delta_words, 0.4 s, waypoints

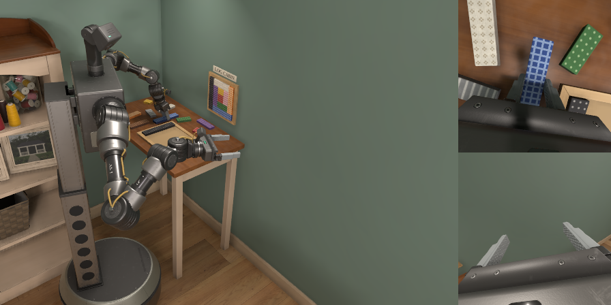R 63 801 1280, 94 7 33, 33 3 -94, 110. L -314 1201 2226, 24 95 21, 66 0 -75, 38. Base. Camera 1224, 4 54 84, 100 -7 0

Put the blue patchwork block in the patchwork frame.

R right 0 L left 1 up 50 near 18 cw 6 close 13
